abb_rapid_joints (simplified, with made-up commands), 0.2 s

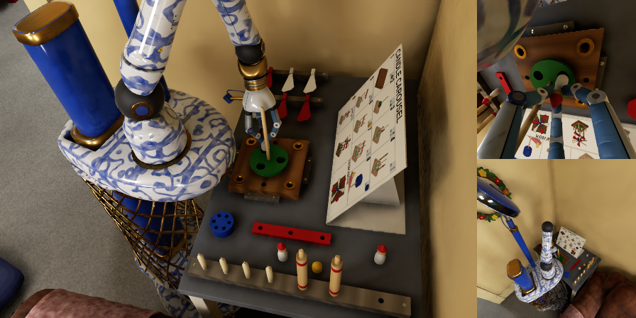R joints -46 26 18 140 -48 32 36, 245 205 888, 19 -23 -96, 33 93 -16, 14, tips 0 -14 146, 16 9 146, -12 7 146. Torso joints 579. Base. Camera 685 -429 1694, -43 49 -75, 84 52 -14
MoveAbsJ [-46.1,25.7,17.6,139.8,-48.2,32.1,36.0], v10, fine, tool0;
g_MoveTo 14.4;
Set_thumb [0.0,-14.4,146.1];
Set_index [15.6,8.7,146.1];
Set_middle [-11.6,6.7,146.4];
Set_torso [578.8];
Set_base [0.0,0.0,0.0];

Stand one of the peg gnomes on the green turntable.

MoveAbsJ [-46.7,26.2,17.1,140.0,-49.0,31.5,37.1], v20, fine, tool0;
g_MoveTo 0.0;
Set_thumb [0.0,-4.9,141.8];
Set_index [2.9,1.8,139.6];
Set_middle [1.1,-0.7,138.9];
Set_base [0.1,0.0,0.0];
